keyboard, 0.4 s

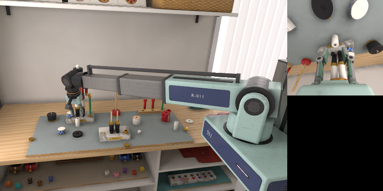R -337 609 1154, 1 97 26, -100 0 4, 40. Base. Camera 705, 2 38 92, 100 -6 0

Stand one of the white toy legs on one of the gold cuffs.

> a1 f28
